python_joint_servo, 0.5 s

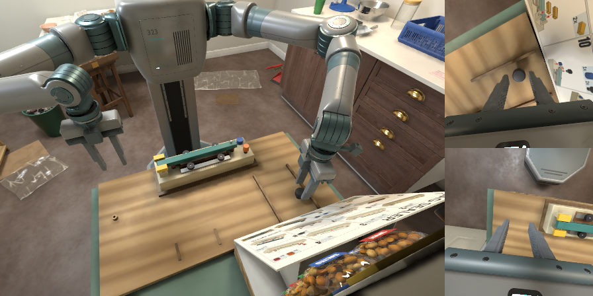R joints 87 57 -78 128 -86 98 71, 475 -279 172, 0 0 -100, 0 100 0, 46. L joints 97 34 -111 78 99 -74 -65, 709 255 72, 0 0 -100, 96 -29 0, 48. Torso joints 674. Base. Camera 982 -131 688, -63 25 -73, 36 93 0
right.servo_j([1.512, 0.996, -1.359, 2.229, -1.501, 1.717, 1.239])
right.gripper.move(0.046)
left.servo_j([1.686, 0.585, -1.940, 1.364, 1.730, -1.291, -1.126])
left.gripper.move(0.048)
torso.move(0.674)
base.move(0.000, 0.000, 0.000)

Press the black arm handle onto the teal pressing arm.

left.servo_j([1.652, 0.576, -1.960, 1.350, 1.717, -1.247, -1.128])
